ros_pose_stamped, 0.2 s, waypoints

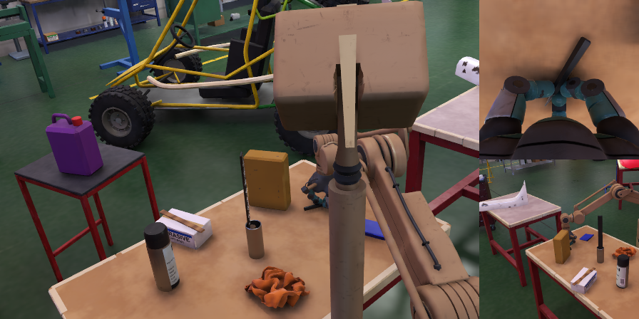R 731 209 9, -2 6 -100, 95 33 0, 9, tips 0 -19 109, 12 7 111, -11 6 110. Camera -568 233 891, 87 17 -47, 13 -99 -11
pose: {position: {x: 0.7311, y: 0.2089, z: 0.0093}, orientation: {x: -0.580, y: -0.814, z: -0.017, w: 0.026}}
gripper: {position: 0.0089}
thumb: {thumb_x: 0.0000, thumb_y: -0.0189, thumb_z: 0.1091}
index: {index_x: 0.0115, index_y: 0.0066, index_z: 0.1110}
middle: {middle_x: -0.0107, middle_y: 0.0062, middle_z: 0.1101}

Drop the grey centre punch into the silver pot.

pose: {position: {x: 0.7280, y: 0.1845, z: 0.0088}, orientation: {x: -0.548, y: -0.836, z: -0.008, w: 0.016}}
gripper: {position: 0.0000}
thumb: {thumb_x: 0.0000, thumb_y: -0.0140, thumb_z: 0.1057}
index: {index_x: 0.0062, index_y: 0.0036, index_z: 0.1063}
middle: {middle_x: -0.0060, middle_y: 0.0035, middle_z: 0.1057}
